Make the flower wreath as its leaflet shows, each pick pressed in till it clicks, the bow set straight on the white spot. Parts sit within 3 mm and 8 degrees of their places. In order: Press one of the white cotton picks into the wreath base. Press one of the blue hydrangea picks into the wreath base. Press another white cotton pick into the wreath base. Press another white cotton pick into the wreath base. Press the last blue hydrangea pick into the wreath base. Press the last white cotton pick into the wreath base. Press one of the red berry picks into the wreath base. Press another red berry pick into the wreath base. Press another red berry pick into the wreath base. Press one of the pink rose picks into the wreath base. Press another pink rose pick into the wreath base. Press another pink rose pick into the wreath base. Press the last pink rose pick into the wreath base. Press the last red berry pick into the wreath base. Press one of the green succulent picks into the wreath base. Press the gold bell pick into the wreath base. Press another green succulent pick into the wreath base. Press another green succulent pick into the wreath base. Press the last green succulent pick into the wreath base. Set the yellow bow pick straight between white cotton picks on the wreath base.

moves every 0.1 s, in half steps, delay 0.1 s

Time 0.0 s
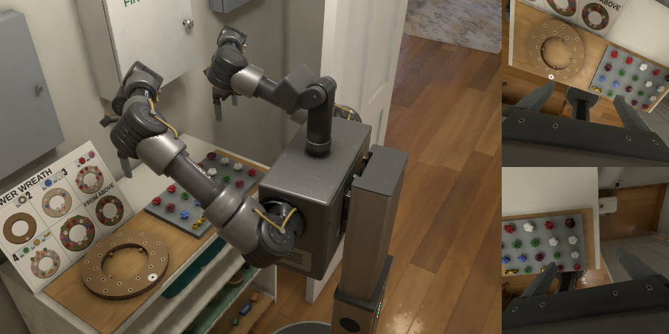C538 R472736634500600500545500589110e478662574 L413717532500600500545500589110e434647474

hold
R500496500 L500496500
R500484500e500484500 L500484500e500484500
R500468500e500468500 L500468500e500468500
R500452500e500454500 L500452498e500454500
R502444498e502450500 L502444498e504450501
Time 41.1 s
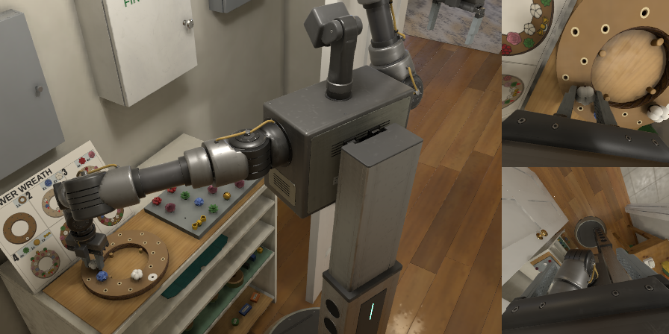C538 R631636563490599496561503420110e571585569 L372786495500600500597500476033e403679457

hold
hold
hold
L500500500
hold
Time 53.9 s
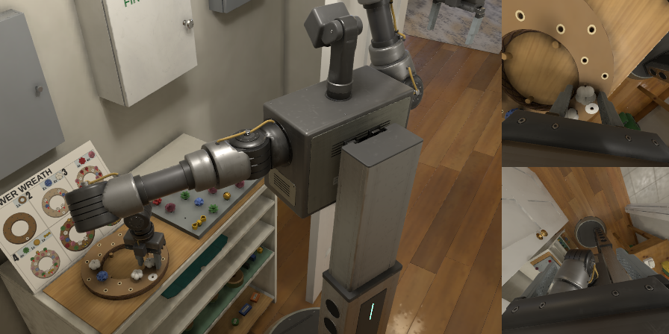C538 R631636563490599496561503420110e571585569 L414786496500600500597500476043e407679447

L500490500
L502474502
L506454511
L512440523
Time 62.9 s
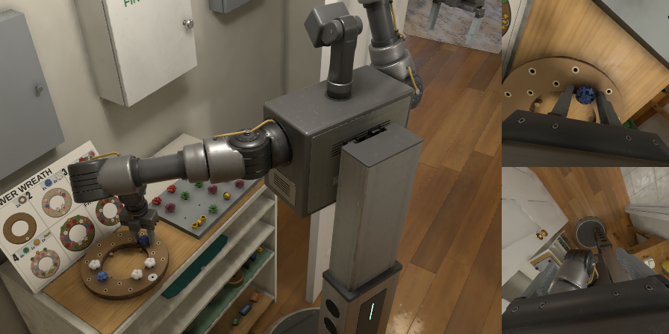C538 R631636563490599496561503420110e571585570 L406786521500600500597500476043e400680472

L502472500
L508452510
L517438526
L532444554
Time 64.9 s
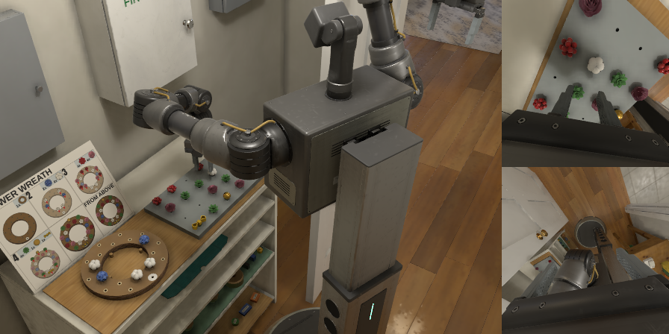C538 R631637564490599496561503420110e571585570 L451774598500600499596500472043e425679550

L518524532502502500500
L505518513
hold
hold
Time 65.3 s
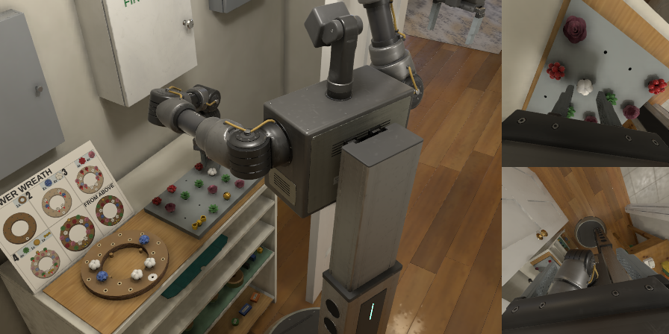C538 R631637563490599496561503420110e571585570 L456778606500600500596500471043e432683557

hold
hold
L500522500
L500542500e509522504
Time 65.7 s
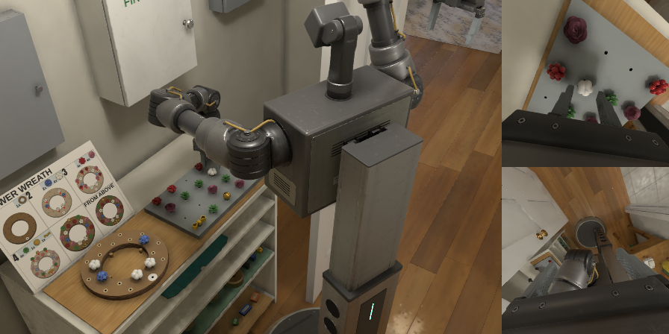C538 R631637563490599496561503420110e571585570 L456779606500600500596500471043e432683557

L500544498
L500528500
L502514500
hold
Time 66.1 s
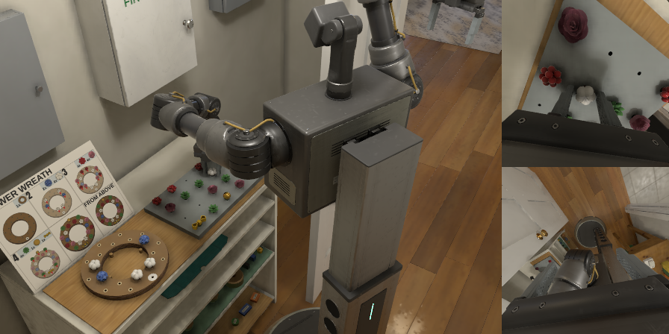C538 R631637564490599496560503420110e571585571 L456786606500600500596500471043e434687557

hold
L500500498500500500460
L498500500500500500460
L498500500500500500460
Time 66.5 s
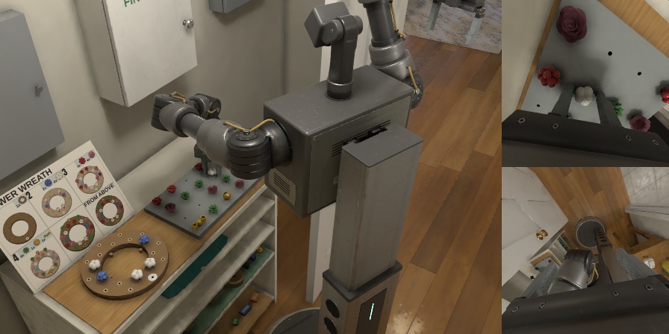C538 R631637563490599496560503420110e571585571 L456786606500600500596500471043e434688557

L500500500500500500460
hold
hold
L500496500
L500480500
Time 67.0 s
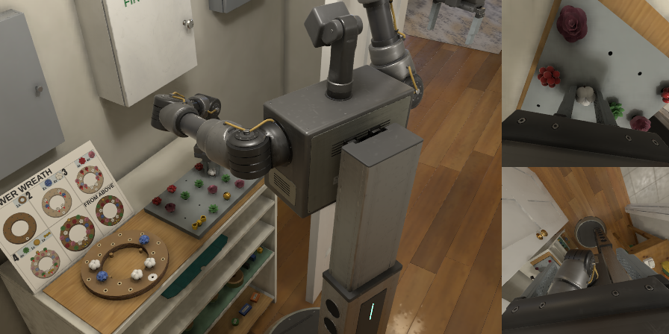C538 R631637563490599496561503420110e571585571 L456786606500600500596500471033e434688557

L498460498
L490438488
L481426475
L459430451e444448454
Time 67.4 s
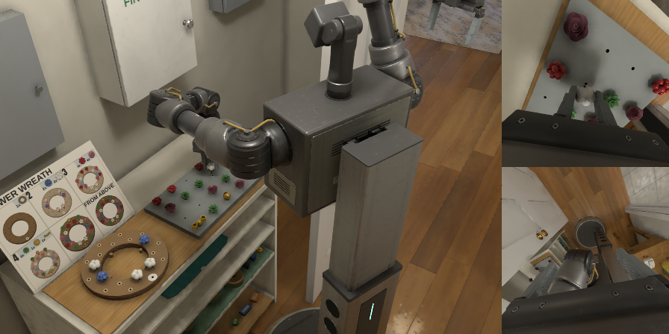C538 R631637564490599496561503420110e571585571 L455778605500600500596500471033e432683556

L444446427e432454433
L431468410e427470417
L426482405e430482408
L426494407e438488405
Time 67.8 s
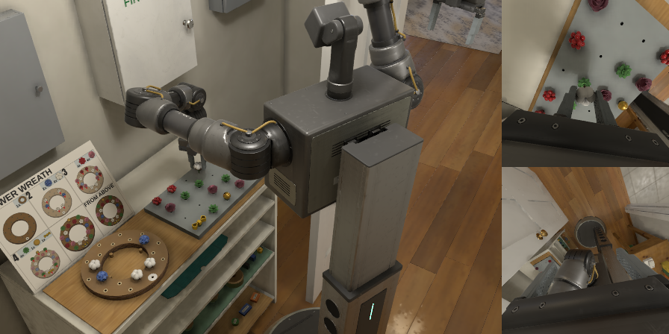C538 R631636563490599496561503420110e571585570 L444768590500600501596500471033e419674544

L428500407
L430500406
L428500405
L426500405
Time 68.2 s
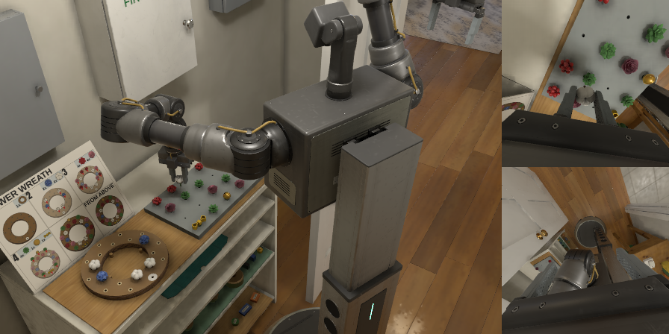C538 R631637564490599496561503420110e571585570 L429767571500600500596500471033e407673524

L426500407
L426500405e477492395
L428500407
L430500408
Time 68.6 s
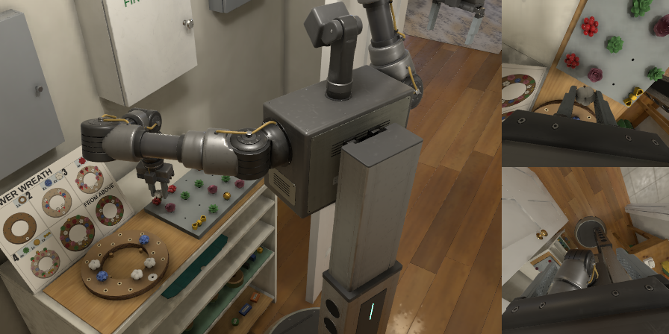C538 R631636563490599496561503420110e571585570 L414767553500600500596500471033e401672502

L428502405
L428512405
L431526410
L443538429
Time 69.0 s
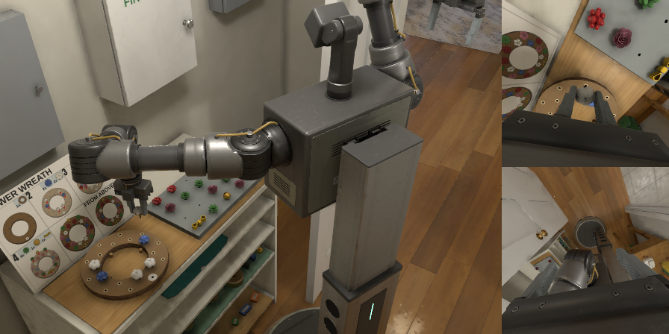C538 R631636563490599496561503420110e571585570 L400769534500600500596500471033e399673481

L460546449e503514468
L479542473
L492532490
L500518500
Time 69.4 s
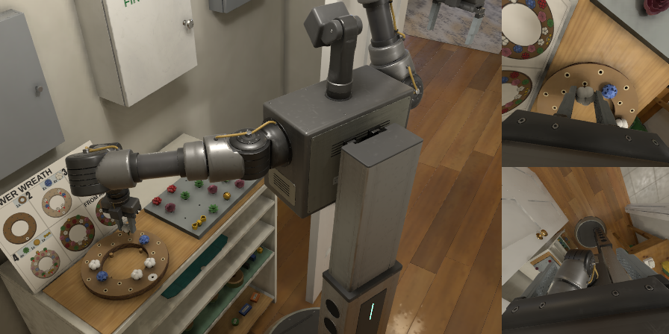C538 R631636563490599496560503420110e571585571 L393777525500600500596500471033e400676473

hold
hold
hold
L500502498
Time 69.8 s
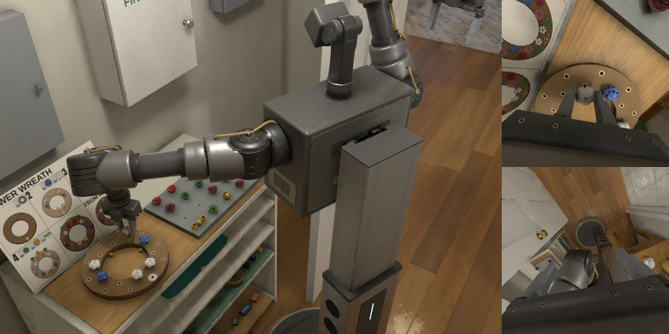C538 R631636563490599496561503420110e571585571 L393779525500600500596500471033e400677474

L500506500
L500510500
L500512500
L500512498
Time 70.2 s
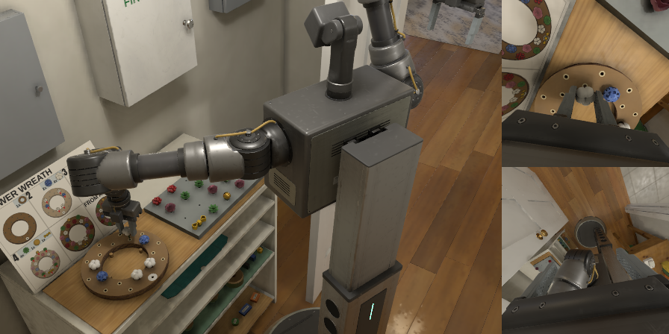C538 R631636563490599496561503420110e571585571 L393780525500600500596500471033e400677474

L500512500
L500512500
L500512500
L500512500
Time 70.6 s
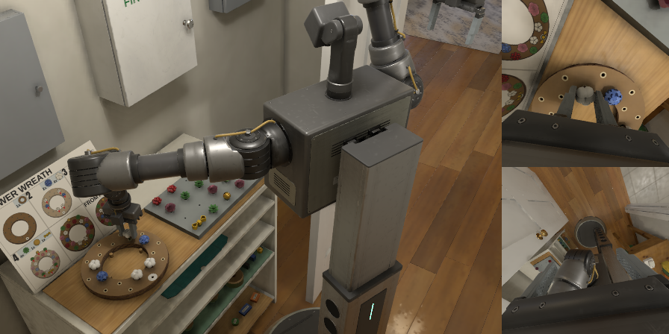C538 R631636563490599496561503420110e571585571 L393783524500600500596500471033e400678475

L500512500
L500512500
L500512500
L500510500
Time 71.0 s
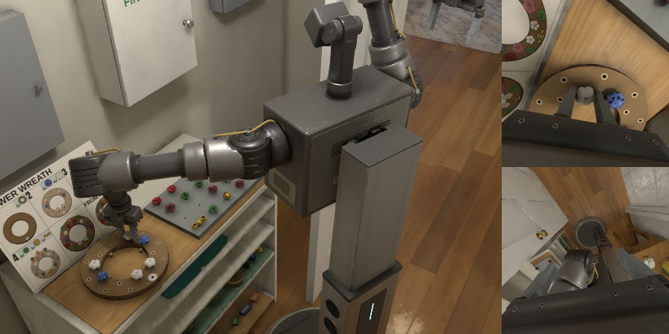C538 R631636563490599496561503420110e571585571 L393785524500600500596500471033e400680475

L500506500
hold
hold
L500500500
hold
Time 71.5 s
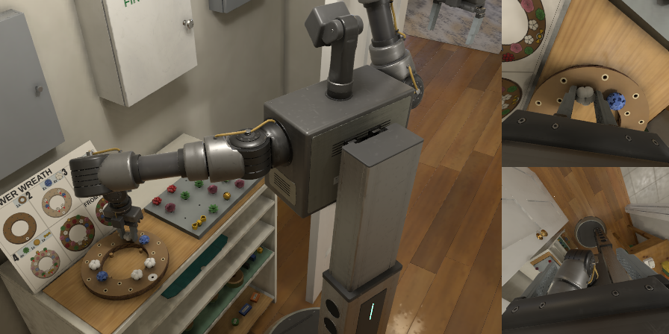C538 R631637563490599496561503420110e571585571 L393786525500600500596500471033e400680476

hold
hold
hold
L500500500500500500515
L500500500500500500510
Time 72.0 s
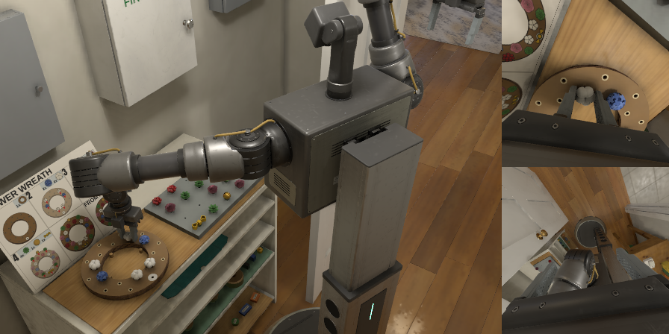C538 R631637563490599496561503420110e571585571 L393786525500600500596500471033e400680476

hold
hold
L500494500
L500480500
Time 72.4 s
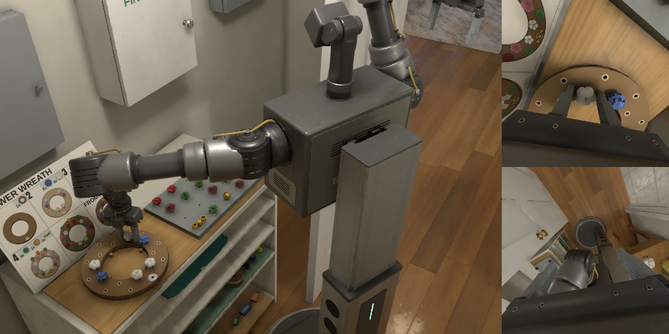C538 R631636563490599496561503420110e571585571 L393786525500600500596500471043e400680476

L503460507
L510444519
L520442539
L531454566
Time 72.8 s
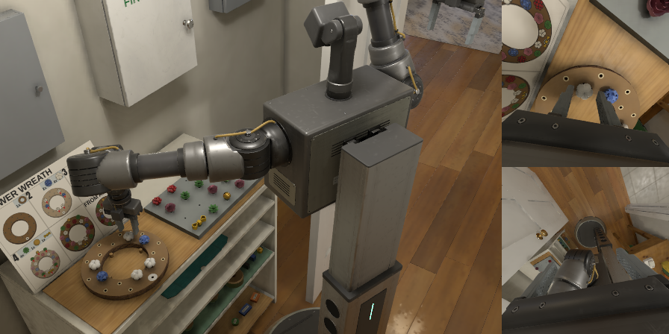C538 R631636563490599496561503420110e571585571 L394778527500600500596500471043e400677475

L541472586
L545486597e498492596
L547496598e504494599
L545498597
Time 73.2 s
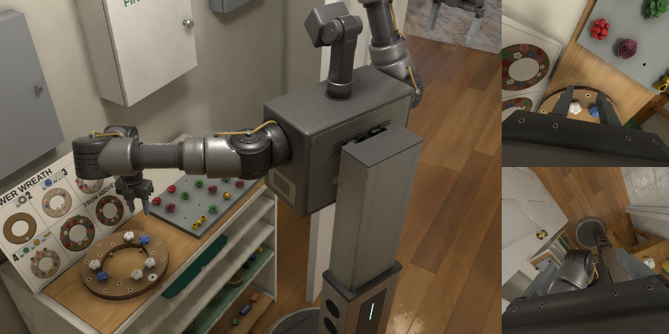C538 R631636563490599496561503420110e571585571 L402772544500600500596500471043e399675488

L547498596
L548500594
L547502596
L545508597
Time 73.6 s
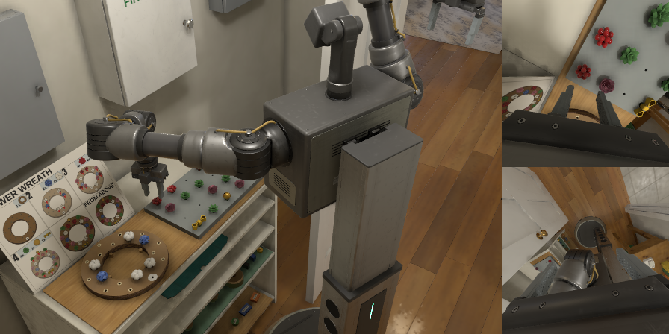C538 R631636563490599496561503420110e571585570 L411772563500600500596500471043e402675507

L542514591
L535520575e533512576
L527522555
L516522532
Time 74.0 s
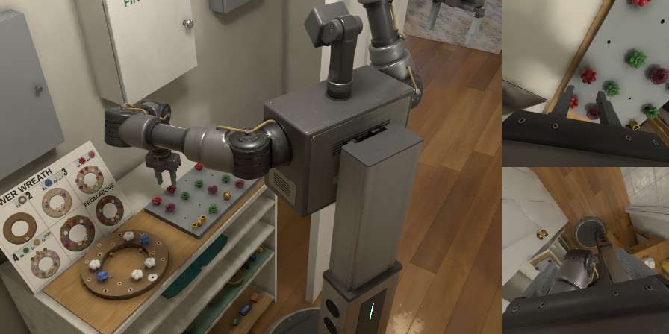C538 R631637564490599496561503420110e571585570 L419775580500600500596500471043e408678525

L507518516
L501510506
hold
hold
